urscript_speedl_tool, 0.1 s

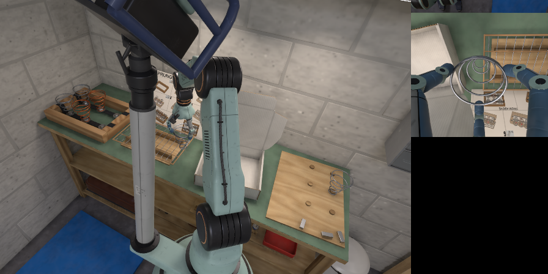R -46 720 832, 1 100 0, -57 0 82, 87, tips 0 -54 146, 44 25 146, -43 24 146. Base. Camera 1715, 5 67 74, 100 -7 0

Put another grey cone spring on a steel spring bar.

speedl(in_tool([0.000, 0.000, 0.000, 0.00, 0.00, 0.00]), a=5)
rq_move(125)
set_thumb([0.000, 0.000, 0.000])
set_index([0.000, 0.000, 0.000])
set_middle([0.000, 0.000, 0.000])
set_base([0.000, 0.157, 0.00])
